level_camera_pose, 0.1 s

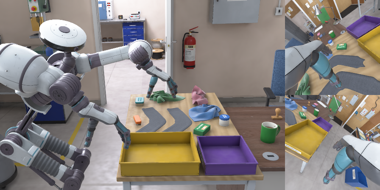R -149 533 884, 0 100 0, 100 0 -2, 119, tips 21 -14 152, 30 130 154, 6 130 155. L 85 567 1421, 0 100 0, -100 0 3, 119, tips 22 12 152, 30 -128 154, 6 -129 154. Base. Camera 757, -1 37 93, 100 3 0
R463633471500600500600500498119t500500500i500500500m500500500 L521642605500600500400500503119t500500500i500500500m500500500 B500500500

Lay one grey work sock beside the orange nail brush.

L523643609500600500401500512103t500490501i500510501m500511500
